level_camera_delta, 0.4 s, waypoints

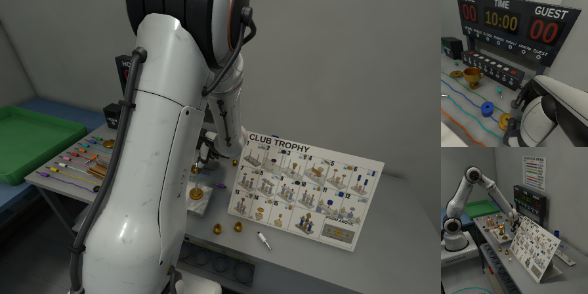R -40 574 629, -37 93 7, 11 -3 99, 19, tips 25 38 155, 24 96 157, 9 62 105, -14 57 94, -30 55 85. Base. Camera 634, 5 62 78, 100 -8 0

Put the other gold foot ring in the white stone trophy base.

R487521502500500500501t500499500i500500500m500500500r500500499l500500500
